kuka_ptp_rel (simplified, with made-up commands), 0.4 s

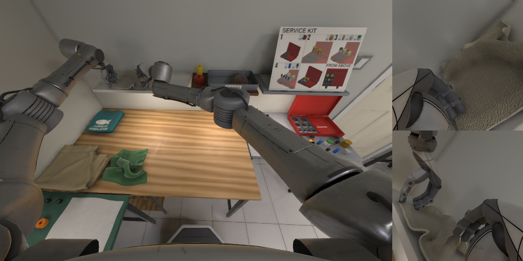R joints 85 0 -76 43 33 -20 56, 829 291 373, 41 36 -84, 63 56 55, 62, tips 12 12 134, 25 89 135, 6 90 135, -11 90 131. L joints 67 52 -43 52 63 -62 3, 855 495 349, 3 10 -99, -100 9 -2, 29, tips 15 -28 135, 25 -73 135, 6 -73 135, -11 -74 132. Torso joints 820. Base. Head 0 48. Camera 136 3 737, 66 0 -75, 0 -100 0

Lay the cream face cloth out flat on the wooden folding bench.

R: PTP_REL {A1 -1.49, A2 1.04, A3 1.09, A4 3.67, A5 -5.33, A6 -2.70, A7 3.64}
R: GRIP(61.5)
L: PTP_REL {A1 -0.01, A2 -0.07, A3 -0.03, A4 -0.07, A5 -0.04, A6 0.07, A7 0.01}
L: GRIP(30.9)
L: SET_index({index_x 0.6, index_y -1.1, index_z 0.9})
SET_torso({t1 1.1})
